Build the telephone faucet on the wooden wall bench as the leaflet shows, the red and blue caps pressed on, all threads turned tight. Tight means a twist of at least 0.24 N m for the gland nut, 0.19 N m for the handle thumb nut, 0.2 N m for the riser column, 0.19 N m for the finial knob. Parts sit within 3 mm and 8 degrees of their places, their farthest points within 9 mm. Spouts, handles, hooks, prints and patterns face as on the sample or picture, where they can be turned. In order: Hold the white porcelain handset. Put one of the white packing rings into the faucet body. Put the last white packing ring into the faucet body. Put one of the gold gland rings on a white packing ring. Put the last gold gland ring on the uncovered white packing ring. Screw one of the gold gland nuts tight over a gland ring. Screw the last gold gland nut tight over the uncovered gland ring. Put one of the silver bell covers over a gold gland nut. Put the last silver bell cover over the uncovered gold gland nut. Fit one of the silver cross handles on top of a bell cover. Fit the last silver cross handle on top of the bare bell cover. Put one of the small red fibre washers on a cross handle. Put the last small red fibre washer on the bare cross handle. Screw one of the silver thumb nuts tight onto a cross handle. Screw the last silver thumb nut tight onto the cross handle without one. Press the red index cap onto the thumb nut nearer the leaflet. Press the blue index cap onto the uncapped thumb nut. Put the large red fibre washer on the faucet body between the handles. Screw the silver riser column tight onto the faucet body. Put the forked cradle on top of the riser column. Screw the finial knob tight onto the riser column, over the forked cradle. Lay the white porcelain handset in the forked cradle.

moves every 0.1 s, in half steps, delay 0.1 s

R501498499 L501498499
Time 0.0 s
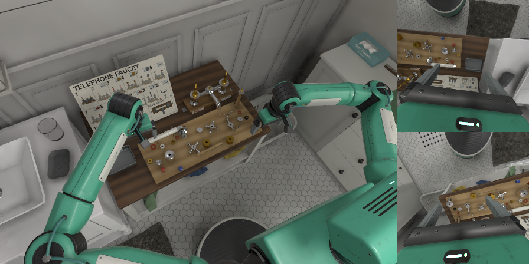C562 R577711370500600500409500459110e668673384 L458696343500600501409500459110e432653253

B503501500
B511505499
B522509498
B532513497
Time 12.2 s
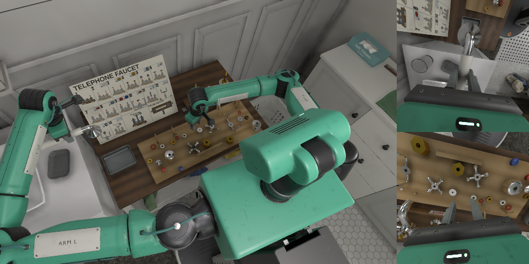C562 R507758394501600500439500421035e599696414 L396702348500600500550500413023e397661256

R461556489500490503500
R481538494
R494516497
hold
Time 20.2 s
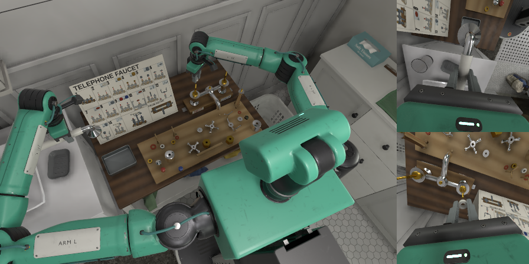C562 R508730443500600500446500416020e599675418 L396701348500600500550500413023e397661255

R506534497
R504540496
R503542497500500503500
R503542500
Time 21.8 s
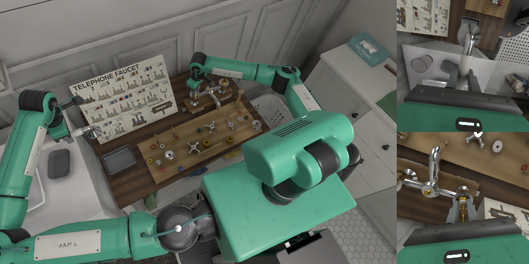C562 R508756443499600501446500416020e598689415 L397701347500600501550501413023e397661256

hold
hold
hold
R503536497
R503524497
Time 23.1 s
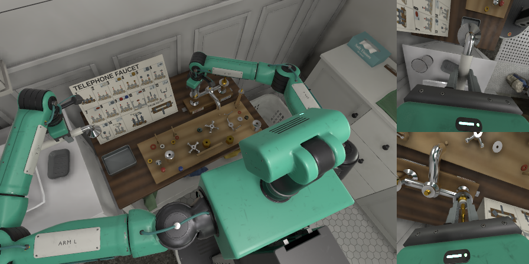C562 R508756443500600500446500416020e599689416 L396701348500600500550500413023e397661255

hold
hold
R504500498
hold
hold
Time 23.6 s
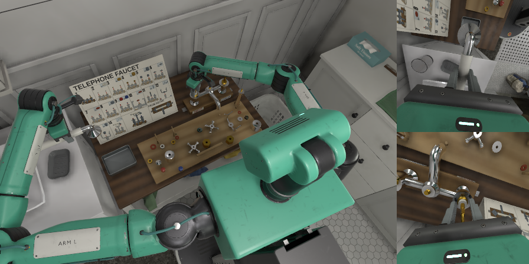C562 R508755443500600500446500416033e599689416 L396701348500600500550500413023e397661255

hold
R503482497
R503462497
R503436500
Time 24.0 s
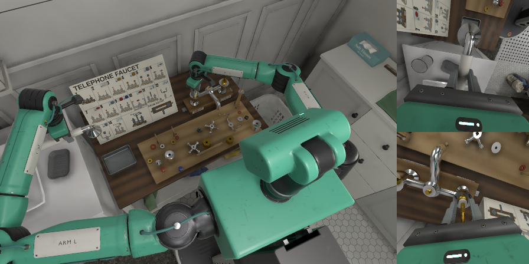C562 R508752443500600500446500416033e599687416 L396701348500600500550500413023e397661255

R503412500
R501400496
R500396489
R493400478500498500500
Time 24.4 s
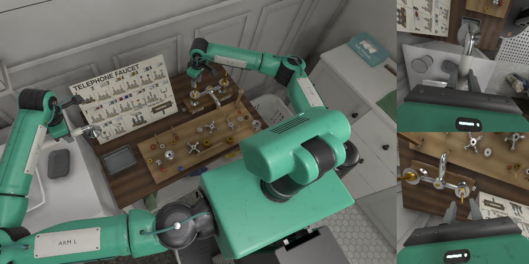C562 R508731442500600500446500416033e600677418 L396701348500600500550500413023e397661255

R483404465500494500500
R472420447500490500500
R463438431500488500500
R457456420500488500500
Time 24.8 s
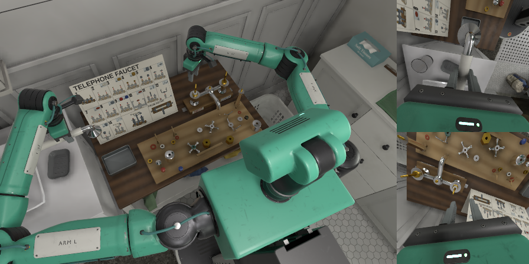C562 R503715433500600500451500413033e597670418 L396701348500600500550500413023e397661255

R454470414500488500500
R453486413500486500500
R451494411500486500500
R451504409499488501500
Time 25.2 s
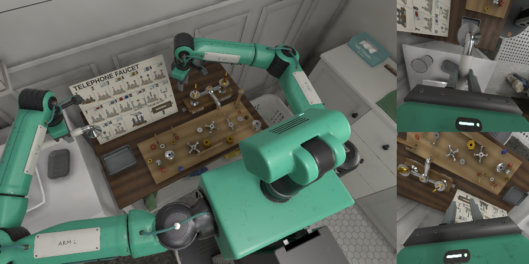C562 R492709414500600501460501408033e587666416 L396701348500600500550500413023e397661255

R453512410499488501500
R453524413500486500500
R456534415500486500500
R460552425499486501500
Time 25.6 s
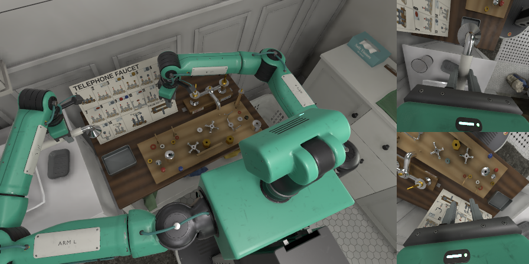C562 R479715392500600501470501404033e571669411 L396701348500600500550500413023e397661256

R466568439499486501500e455548475
R475582453500488500500
R483594462500488500500
R488598472499486501500
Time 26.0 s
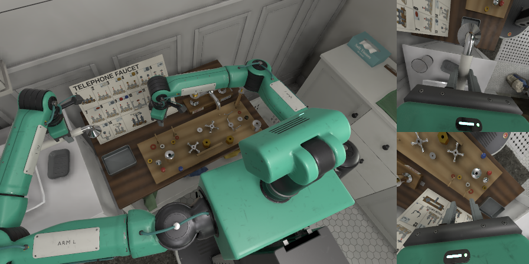C562 R472733381500600500480500402033e563679406 L396702348500600500550500413023e397661256

R492598479499488501500
R495598485500492500500
R497600489
R500598492
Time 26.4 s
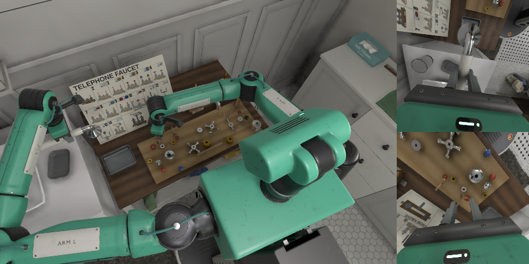C562 R470753378500600500487500401033e561688403 L396701348500600500550500413023e397661256

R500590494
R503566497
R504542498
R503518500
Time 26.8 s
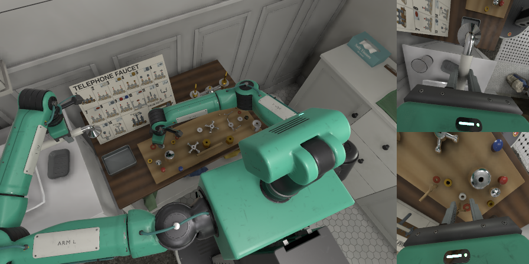C562 R470771377500600500487500401033e560697399 L396702348500600500550500413023e397661256

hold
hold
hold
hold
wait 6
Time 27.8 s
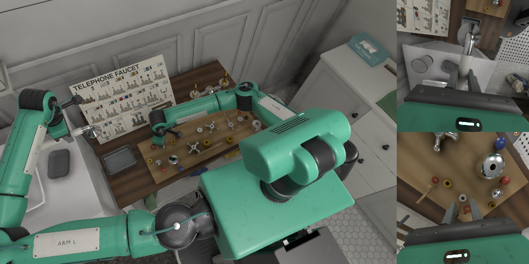C562 R470772377500600500487500401033e560698399 L396701348500600500550500413023e397661256

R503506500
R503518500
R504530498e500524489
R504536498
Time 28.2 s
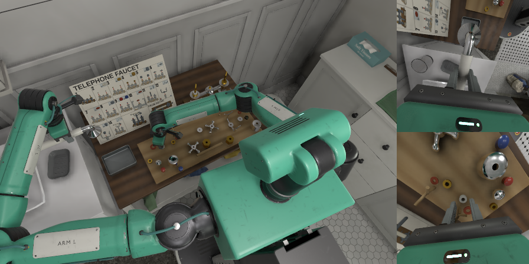C562 R470775377500600500487500401033e560699398 L396701348500600500550500413023e397661256

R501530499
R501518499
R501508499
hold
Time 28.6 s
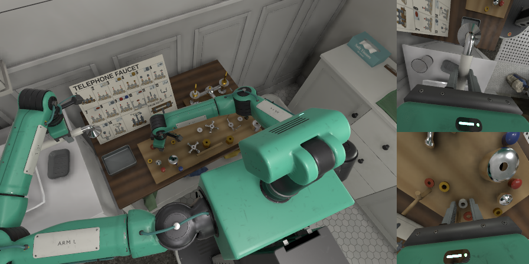C562 R470781377500600500487500401033e560704396 L396701348500600500550500413023e397661256

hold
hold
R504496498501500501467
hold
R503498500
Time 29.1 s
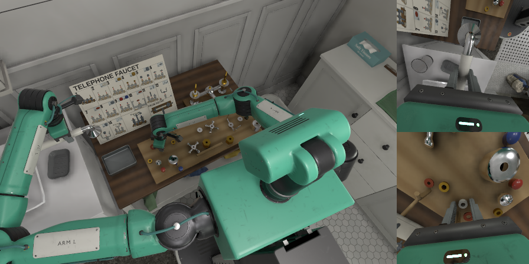C562 R470781377500600501487501401022e560704396 L396702348500600500550500413023e397661256

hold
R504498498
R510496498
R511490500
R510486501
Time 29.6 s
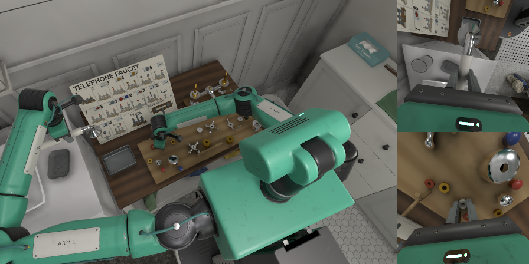C562 R471781377500600501487501401020e561703397 L396702348500600500550500413023e397661256

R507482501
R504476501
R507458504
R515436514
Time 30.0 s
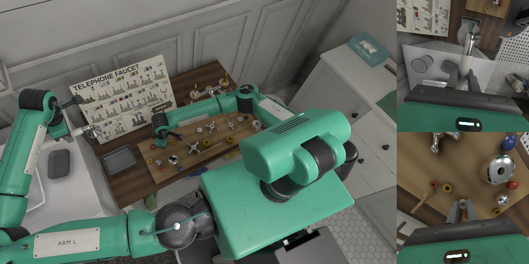C562 R472776378500600501487501401020e562700399 L396702348500600500550500413023e397661256

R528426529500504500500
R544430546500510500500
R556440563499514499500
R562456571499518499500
